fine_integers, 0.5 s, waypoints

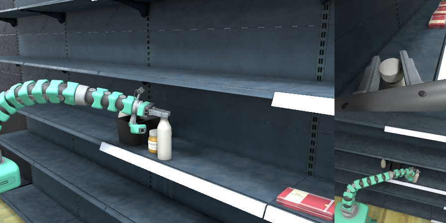R 519 -744 210, 41 -89 -20, -91 -42 1, 32. Camera -603 -1616 541, 77 60 -22, 61 -79 0
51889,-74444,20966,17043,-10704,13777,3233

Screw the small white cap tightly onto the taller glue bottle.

51854,-74563,20072,13945,-13392,11141,0
